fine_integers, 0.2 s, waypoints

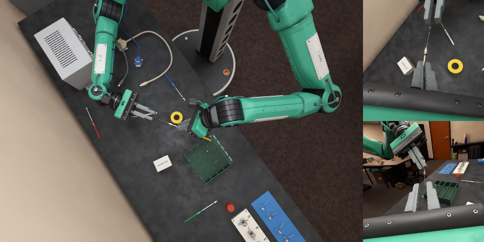R 571 192 210, -35 94 -1, 94 35 0, 13. L 528 305 223, 53 -43 -73, -84 -33 -43, 2. Camera 595 371 951, -11 -11 -99, -68 74 0
57141,19243,21028,-9491,-13628,-9352,1300,52754,30464,22301,22807,-18231,11556,247

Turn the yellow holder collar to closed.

56565,19193,21144,-9498,-13610,-9479,1300,52748,30476,22304,22809,-18231,11557,45
